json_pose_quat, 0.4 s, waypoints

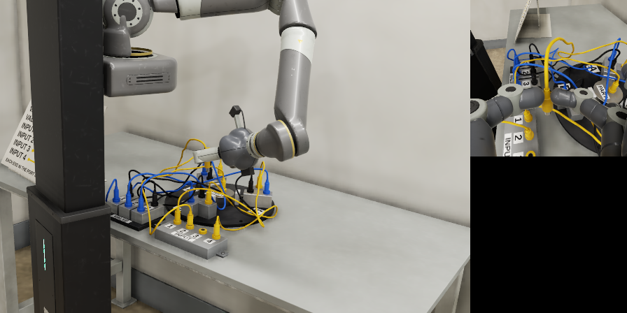R 212 -141 215, -10 91 -39, 99 9 -6, 6, tips 0 -17 157, 30 96 176, 0 12 160, -30 92 177. Base. Camera -589 -1224 636, 61 74 -30, 78 -62 6
{"arm": {"position": [0.212, -0.141, 0.215], "rotation": [0.422, -0.575, -0.604, -0.356], "gripper": 0.006, "thumb": [0.000, -0.017, 0.157], "index": [0.030, 0.096, 0.176], "middle": [0.000, 0.012, 0.160], "ring": [-0.030, 0.092, 0.177]}, "base": [0.000, 0.000, 0.000]}

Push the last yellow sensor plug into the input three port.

{"arm": {"position": [0.180, -0.173, 0.115], "rotation": [0.474, -0.532, -0.568, -0.412], "gripper": 0.000, "thumb": [0.000, -0.002, 0.150], "index": [0.030, 0.095, 0.177], "middle": [0.000, -0.012, 0.147], "ring": [-0.030, 0.093, 0.177]}, "base": [0.000, 0.000, 0.001]}
